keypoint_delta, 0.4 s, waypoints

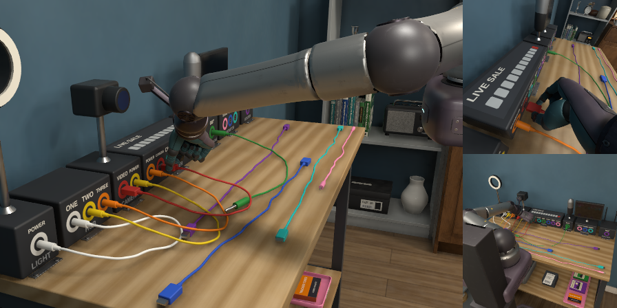R -123 347 964, -42 89 20, 40 -2 92, 6, tips 16 32 124, 15 62 126, 7 45 62, -10 42 56, -22 42 51. Base. Camera 1196, 0 32 95, 100 0 0

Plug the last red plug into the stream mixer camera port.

R496501500503500506498500495t502522492i504477491m500500500r500499501l500500500
